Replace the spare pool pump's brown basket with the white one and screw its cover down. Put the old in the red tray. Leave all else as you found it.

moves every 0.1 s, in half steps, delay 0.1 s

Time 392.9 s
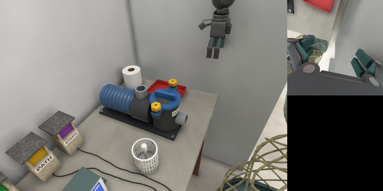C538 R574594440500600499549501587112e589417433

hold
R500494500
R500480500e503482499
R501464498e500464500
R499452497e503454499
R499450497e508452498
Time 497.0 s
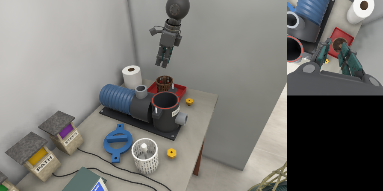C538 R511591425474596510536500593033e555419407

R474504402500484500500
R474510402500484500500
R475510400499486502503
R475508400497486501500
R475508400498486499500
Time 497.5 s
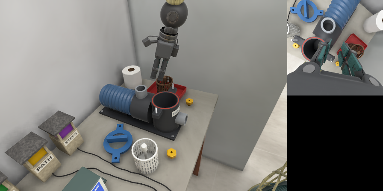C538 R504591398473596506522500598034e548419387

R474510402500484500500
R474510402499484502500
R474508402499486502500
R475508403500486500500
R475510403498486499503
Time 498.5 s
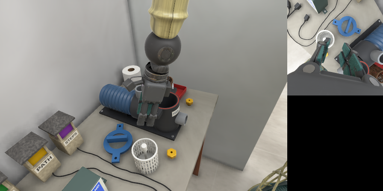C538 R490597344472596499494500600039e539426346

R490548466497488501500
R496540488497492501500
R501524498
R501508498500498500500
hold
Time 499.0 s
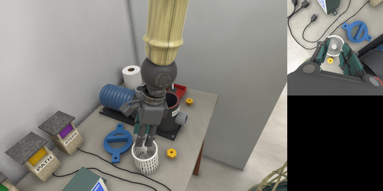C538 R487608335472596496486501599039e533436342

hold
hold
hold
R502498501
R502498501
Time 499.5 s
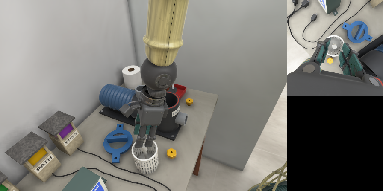C538 R487608335473596496485500599039e533436342

R501500503
hold
hold
hold
R501512498500500500497
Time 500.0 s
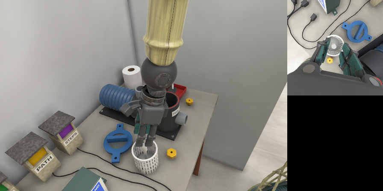C538 R487608336473596496485500599039e533436343

R500526500500500500493
R499538502
R499542502
R500538500
R500528500499500502495
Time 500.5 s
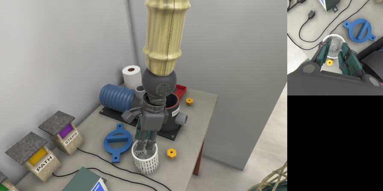C538 R487616336473596496485500599032e529442342

R503522499
R502518501
R500510500
hold
hold
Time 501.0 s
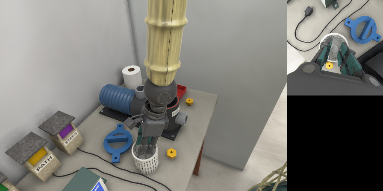C538 R487621336472596495485501599027e526448342

R503500499500500500486
hold
R500500500
hold
hold
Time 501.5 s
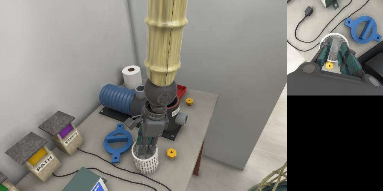C538 R487622336472596495485501599027e526448342

hold
hold
hold
hold
R500500500500500500494
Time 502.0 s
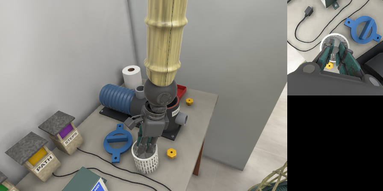C538 R487621336472596495485501599016e526448342

hold
hold
R500480500
R500458500500502500500
R501430498500508500500
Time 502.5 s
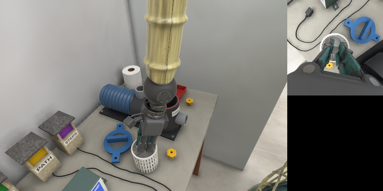C538 R487617336472596495486501599016e528444343

R503410499500514500500
R501396498500516500500
R501394498502518501500
R500392500503520499500
R501392506501520498500
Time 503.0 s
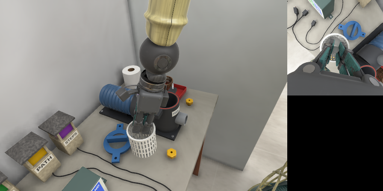C538 R487593336472596499499500600016e540426339

R508394517500520500500
R518404535500522500500
R529422560500524500500
R538444575500524500500
R543468587500524500500
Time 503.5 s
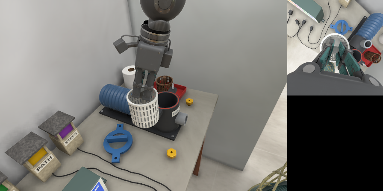C538 R494567348472596505522501598016e562404340

R547488595501522498500
R548498598501518498500
R549502596502518501500
R547512588502520501500
R539526574503520499500
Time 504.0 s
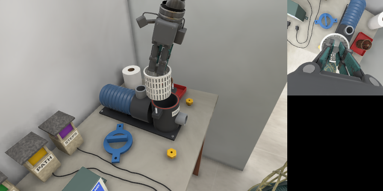C538 R505566372473596510538501592016e565400351

R524548548501516498500
R511566523501512498500
R504560509502508501500
R502542501
R504518498500500500500
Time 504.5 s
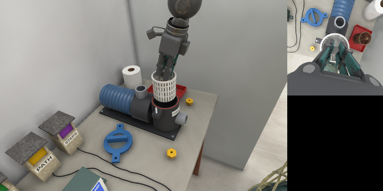C538 R509580381475596514549500587016e555408358

hold
hold
R498498499
hold
hold
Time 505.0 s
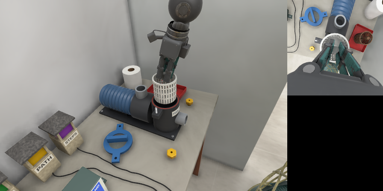C538 R510581381476596514549500587016e553410359

R501498498
R499498497
hold
hold
hold
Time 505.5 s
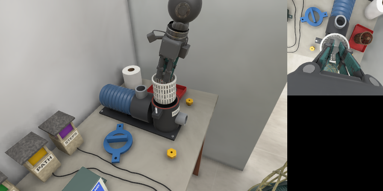C538 R509581381476596514549500587016e553410358

R503510499
R503524499
R500534500
R500538500
R501548498
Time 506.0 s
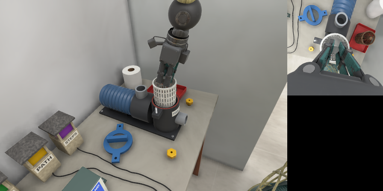C538 R510587381476596514549500587016e549413359

R501560498
R501570498
R500574500
R500570500
R503558499
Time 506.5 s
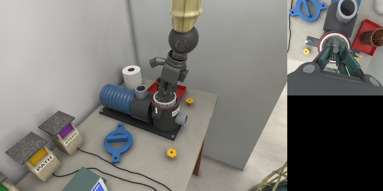C538 R509607381476596514549500587016e534432363

R503540499
R503526499
R502516497
R501512498
R500508500
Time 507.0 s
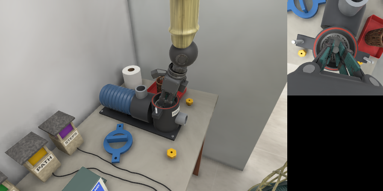C538 R510614381476596514549500587016e530439365

hold
hold
R500500500
hold
hold
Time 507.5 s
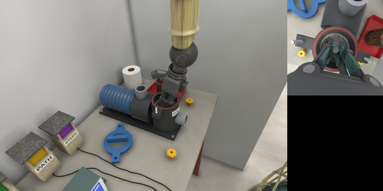C538 R510615381475596514549500587016e530439365

hold
R500500500500500500513
hold
hold
hold
R501492498
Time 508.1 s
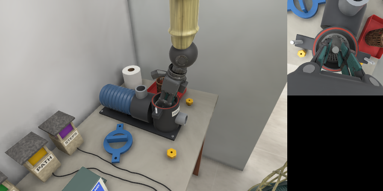C538 R510615381475596514549500587029e529439365

R501478498
R503462499
R503448499
R497438498500498500500
R487438494500492500500
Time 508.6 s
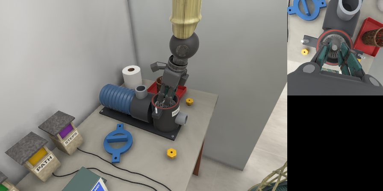C538 R510606381475596513549500587029e534432364

R470450488500488500503
R444476480502484501500
R422496471501482503505
R407510464501482503500
R403512464501482503500
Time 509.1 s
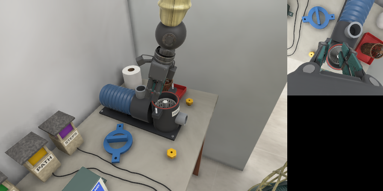C538 R493598374472596510535500594034e538426359

R402512461501482503500
R404514462501482503504
R404520465501482503500
R409532465498480503500
R418552469500476504500
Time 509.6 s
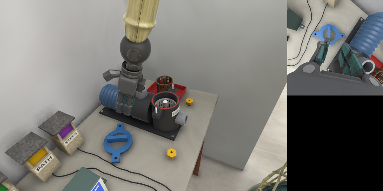C538 R469602365470595506520500598038e532435354

R433568475500476504500
R456578484500480504500
R477576491500484504503
R493558496501488503500
R498534499499492502500
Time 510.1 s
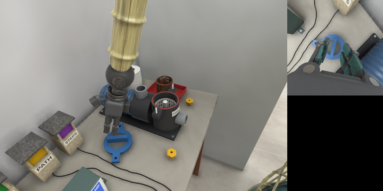C538 R456621360467594500502500600041e522454359

R503514499
R503502499
hold
hold
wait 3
R500516500
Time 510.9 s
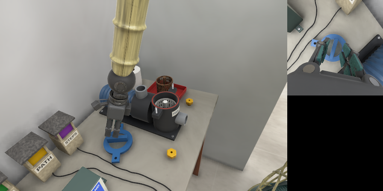C538 R455624360466594499499501600041e520458361

R500534500
R500546500
R500548500
R502542501
R502530501
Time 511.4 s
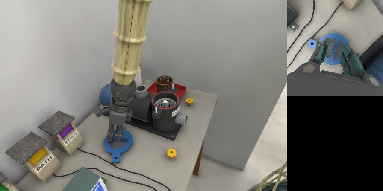C538 R455635360467594499499501600041e517468362

R503516499
R501506498
hold
R501498498500500500460
hold
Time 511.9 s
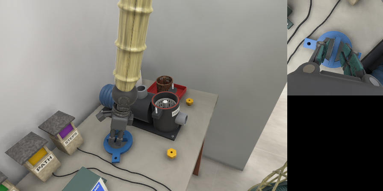C538 R455638360466594499499501600041e516470362

hold
hold
hold
hold
hold
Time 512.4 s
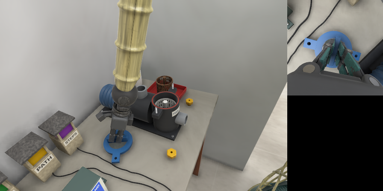C538 R455638360466594499499501600014e516470361

hold
R500482500
R500460500
R500432500
R501412498
R501398498
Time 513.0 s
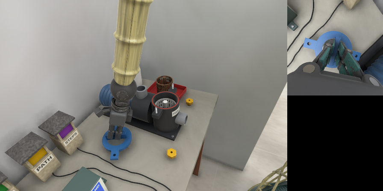C538 R455628361466594499499501600014e520459362

R503394499
R508394502
R519398507
R538406514500506500500
R557418521502514501500
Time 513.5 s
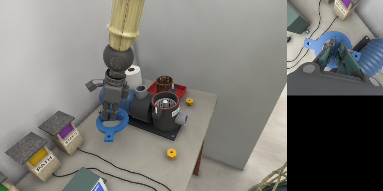C538 R457603361466594499499501600014e529440363

R575436527502520501500
R586456532501526498500
R593472536501526498500
R595482540501526498500
R596486538500526500500
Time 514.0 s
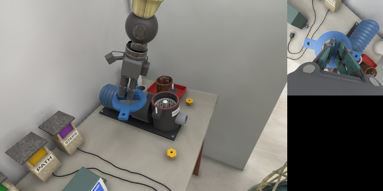C538 R480587370466594506520501598014e543420359

R597486536500524500500
R594488534501524498500
R586494532501524498500
R562516524501522498500
R539538517501520498500
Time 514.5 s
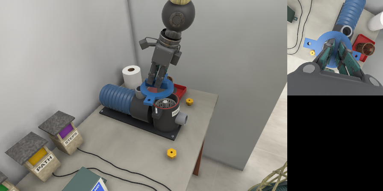C538 R503585379469594513540501592014e549414359

R518544509501514498500
R504536500500506500500
R501518498
hold
hold
